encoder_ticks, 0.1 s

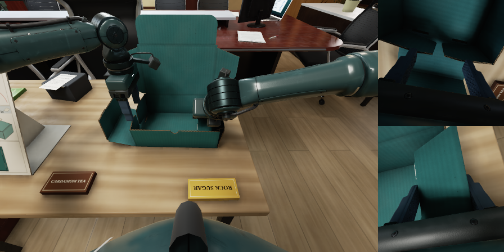R joints 103 27 -109 113 -126 72 -83, 514 -65 54, 64 2 -77, -1 -100 -4, 68. L joints 103 36 -98 88 100 -90 -40, 508 170 90, 0 0 -100, -100 2 0, 74. Torso joints 264. Base. Head 0 44. Camera 111 0 396, 72 0 -69, 0 -100 0
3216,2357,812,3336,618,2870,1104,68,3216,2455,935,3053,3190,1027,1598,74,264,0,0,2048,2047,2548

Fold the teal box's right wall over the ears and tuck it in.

3216,2360,820,3328,635,2865,1099,82,3211,2453,932,3053,3185,1031,1599,74,264,0,0,2048,2048,2548
